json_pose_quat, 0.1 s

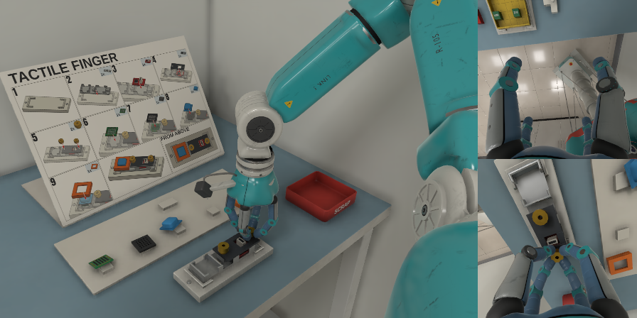R 250 -543 50, 0 0 -100, -22 -97 0, 13, tips 0 -13 123, 13 0 123, 0 13 123, -13 0 123. L 416 -49 260, 0 0 -100, 0 -100 0, 126, tips 0 73 123, 73 0 123, 0 -73 123, -73 0 123. Camera 208 36 536, 10 -85 -51, -99 -14 4
{"right": {"position": [0.250, -0.543, 0.050], "rotation": [0.002, 0.994, -0.113, 0.003], "gripper": 0.013, "thumb": [0.000, -0.013, 0.123], "index": [0.013, 0.000, 0.123], "middle": [0.000, 0.013, 0.123], "ring": [-0.013, 0.000, 0.123]}, "left": {"position": [0.416, -0.049, 0.260], "rotation": [0.000, -1.000, 0.000, 0.001], "gripper": 0.126, "thumb": [0.000, 0.073, 0.123], "index": [0.073, 0.000, 0.123], "middle": [0.000, -0.073, 0.123], "ring": [-0.073, 0.000, 0.123]}}

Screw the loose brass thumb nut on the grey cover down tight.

{"right": {"position": [0.251, -0.543, 0.050], "rotation": [-0.002, 0.940, -0.341, 0.001], "gripper": 0.000, "thumb": [0.000, -0.004, 0.119], "index": [0.000, 0.000, 0.116], "middle": [0.000, 0.000, 0.116], "ring": [0.001, 0.000, 0.116]}, "left": {"position": [0.416, -0.050, 0.260]}}
